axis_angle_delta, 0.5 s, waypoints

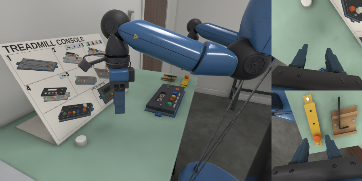R 310 -253 77, 0 1 -100, 100 -4 0, 44. L 441 309 88, 0 0 -100, 58 -82 0, 49. Base. Camera 223 675 328, 37 -83 -41, -91 -41 2

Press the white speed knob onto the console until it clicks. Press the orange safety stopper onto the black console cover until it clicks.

right position: -0.3 -1.5 -2.3; rotation: -0.29 0.06 0.96 1.8
left position: 5.7 9.6 -0.7; rotation: 0.02 -0.05 1.00 8.2
base: 0.0 0.0 0.0
